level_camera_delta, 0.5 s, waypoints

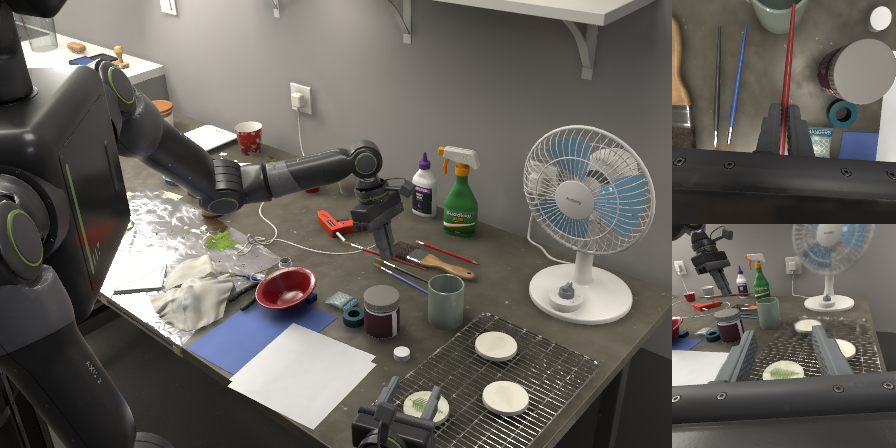R 79 789 857, 40 1 92, 92 0 -40, 55. L 65 822 1311, 19 97 -16, -65 0 -76, 6. Camera 945, -3 50 87, 100 5 0

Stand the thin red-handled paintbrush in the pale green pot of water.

R500500500 L588406436453503448498
